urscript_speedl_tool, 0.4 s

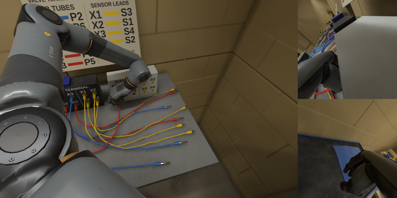R 541 334 -94, -1 100 0, 83 1 -55, 23, tips 17 27 123, 25 66 124, 6 66 125, -13 40 67. L -157 556 486, -9 99 8, 95 6 31, 7, tips 16 -36 123, 25 -60 125, 6 -59 125, -13 -42 57. Base. Head 35 48. Camera 610, 0 74 67, 100 0 0

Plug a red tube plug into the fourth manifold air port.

speedl(in_tool([0.000, 0.000, 0.000, 0.00, 0.00, 0.00]), a=5) # right
rq_move(196) # right
set_thumb([0.000, 0.000, 0.000]) # right
set_index([0.000, 0.000, 0.000]) # right
set_middle([0.000, 0.000, 0.000]) # right
set_ring([0.000, 0.000, 0.000]) # right
speedl(in_tool([0.039, 0.003, 0.006, 0.00, 0.00, 0.00]), a=5) # left
rq_move(255) # left
set_thumb([0.000, 0.000, 0.000]) # left
set_index([0.000, 0.000, 0.000]) # left
set_middle([0.000, 0.000, 0.000]) # left
set_ring([0.000, 0.000, 0.000]) # left
set_base([0.000, 0.000, 0.000])
set_head([0.00, 0.00])
